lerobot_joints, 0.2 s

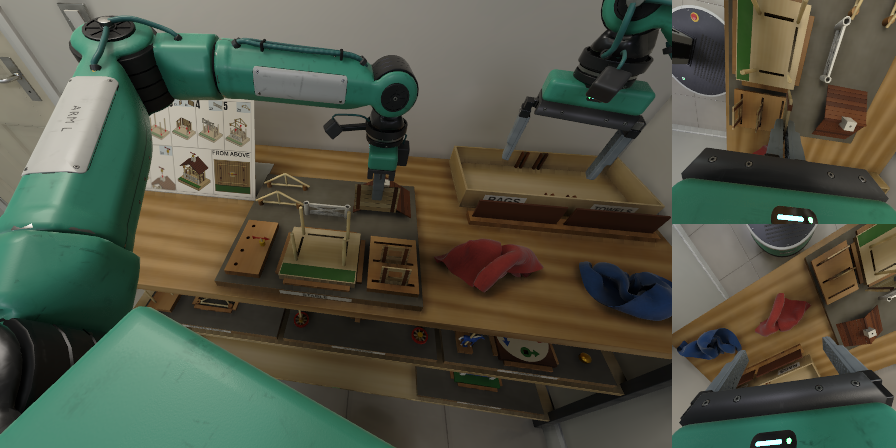R joints 108 26 -90 85 -75 99 -120, 624 -100 314, 1 0 -100, 0 100 0, 110. L joints 108 38 -104 104 103 -84 -8, 571 157 194, 0 0 -100, 95 31 0, 4. Torso joints 602. Camera 128 35 574, 62 30 -72, 44 -90 0
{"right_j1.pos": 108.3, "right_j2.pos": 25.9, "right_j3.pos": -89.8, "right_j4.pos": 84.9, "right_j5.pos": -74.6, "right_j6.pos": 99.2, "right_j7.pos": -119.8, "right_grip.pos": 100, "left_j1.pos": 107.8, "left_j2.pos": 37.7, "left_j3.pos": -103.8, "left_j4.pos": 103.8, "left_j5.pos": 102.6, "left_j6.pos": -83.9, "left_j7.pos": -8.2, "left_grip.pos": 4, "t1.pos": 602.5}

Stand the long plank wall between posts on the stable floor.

{"right_j1.pos": 108.2, "right_j2.pos": 26.0, "right_j3.pos": -89.8, "right_j4.pos": 85.0, "right_j5.pos": -74.7, "right_j6.pos": 99.1, "right_j7.pos": -119.7, "right_grip.pos": 100, "left_j1.pos": 111.1, "left_j2.pos": 43.2, "left_j3.pos": -103.4, "left_j4.pos": 106.3, "left_j5.pos": 104.7, "left_j6.pos": -87.0, "left_j7.pos": -11.1, "left_grip.pos": 0, "t1.pos": 603.5}
